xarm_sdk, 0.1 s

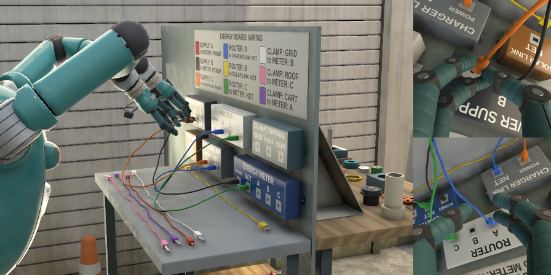R 527 78 209, 67 0 -74, 29 92 26, 24, tips 0 -21 146, 12 20 147, -12 21 147. L 625 260 209, 66 -4 -75, -25 93 -27, 0, tips 0 8 144, 12 -14 147, -12 3 144. Base. Camera 27 -1535 510, 34 92 -19, 94 -35 -1
right.set_servo_cartesian([526.5, 78.3, 209.0, 160.4, 38.2, 149.8])
right.set_gripper_position(161)
right.move_thumb(0.0, -20.6, 145.5)
right.move_index(11.5, 20.1, 146.7)
right.move_middle(-11.5, 20.5, 147.1)
left.set_servo_cartesian([625.3, 259.5, 209.1, -160.2, 36.9, -152.7])
left.set_gripper_position(0)
left.move_thumb(0.0, 7.8, 143.6)
left.move_index(11.5, -13.8, 147.1)
left.move_middle(-11.5, 3.3, 143.8)
base.move(0.0, 0.0, 0.0)

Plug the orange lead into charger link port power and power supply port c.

right.set_servo_cartesian([526.3, 78.6, 208.9, 160.4, 38.2, 149.8])
right.move_thumb(0.0, -20.2, 145.6)
right.move_index(11.5, 19.9, 146.2)
right.move_middle(-11.5, 20.9, 147.0)
left.set_servo_cartesian([632.3, 258.0, 206.1, -160.2, 36.8, -152.8])
left.move_thumb(0.0, -5.0, 137.1)
left.move_index(11.5, 2.3, 140.8)
left.move_middle(-11.5, 10.0, 140.0)
